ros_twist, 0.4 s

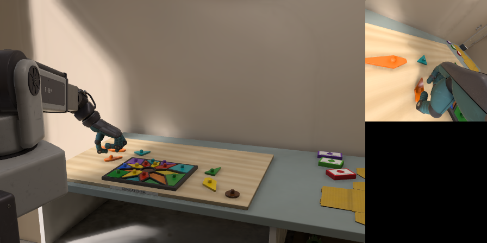R 635 219 36, 0 0 -100, 69 -73 0, 8, tips 18 28 104, 18 67 105, 6 36 87, -8 31 78, -18 32 70. Base. Camera -396 -684 489, 83 49 -24, 51 -86 0

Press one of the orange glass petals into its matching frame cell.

twist: {linear: {x: -0.001, y: 0.000, z: -0.009}, angular: {x: 0.00, y: 0.00, z: 0.00}}
gripper: {position: 0.007}
thumb: {thumb_x: 0.000, thumb_y: 0.005, thumb_z: 0.000}
index: {index_x: 0.001, index_y: -0.002, index_z: 0.000}
middle: {middle_x: 0.000, middle_y: 0.000, middle_z: 0.000}
ring: {ring_x: 0.000, ring_y: 0.000, ring_z: 0.000}
little: {little_x: 0.000, little_y: 0.000, little_z: 0.000}
cmd_vel: {linear: {x: 0.000, y: 0.000}, angular: {z: 0.000}}
